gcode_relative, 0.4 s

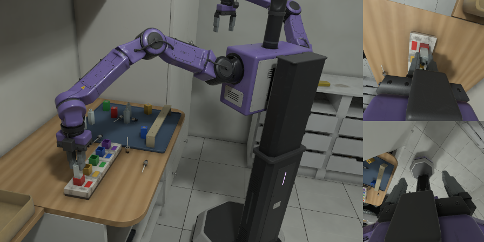R 464 -102 418, 0 0 -100, 0 -100 0, 94. L 59 804 107, 0 0 -100, 68 74 0, 21. Base. Camera -778 986 704, 73 -51 -46, -54 -84 6

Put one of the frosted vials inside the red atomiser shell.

T2 G91 G1 X0.8 Y-0.6 Z-9.8 A0.0 B0.0 C0.0 S14.6
